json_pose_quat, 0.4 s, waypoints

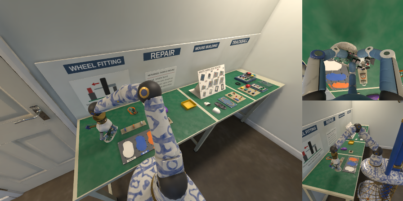R 485 199 927, 1 1 -100, 76 -65 0, 28, tips 0 -22 132, 19 10 132, -20 11 132. Base. Camera 15 112 1563, 67 -35 -66, -46 -89 0
{"arm": {"position": [0.485, 0.199, 0.927], "rotation": [0.002, -0.908, -0.419, -0.005], "gripper": 0.028, "thumb": [0.000, -0.022, 0.132], "index": [0.019, 0.010, 0.132], "middle": [-0.020, 0.011, 0.132]}, "base": [0.000, 0.000, 0.000]}

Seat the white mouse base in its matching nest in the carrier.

{"arm": {"position": [0.383, 0.140, 0.911], "rotation": [0.002, -0.776, -0.631, -0.001], "gripper": 0.014, "thumb": [0.000, -0.021, 0.130], "index": [0.014, 0.009, 0.130], "middle": [-0.014, 0.009, 0.129]}}
